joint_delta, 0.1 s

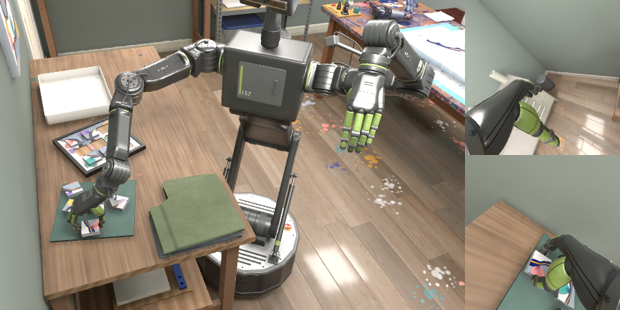R joints 87 35 -112 59 -119 66 -83, 642 -377 836, 1 1 -100, 53 -85 -1, 47, tips 15 16 124, 24 78 125, 6 79 125, -10 40 61, -21 40 56. L joints 129 50 -84 81 90 -98 32, 498 298 1294, 0 0 -100, -100 0 0, 96, tips 15 12 123, 21 -106 124, 4 -106 125, -13 -107 122, -28 -104 102. Torso joints 404. Base. Camera 1339 241 1871, -74 -19 -65, -30 95 6

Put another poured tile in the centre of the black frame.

R523517502531505538520485t501510498i499494499m500495499r500500498l500500499 B500500500
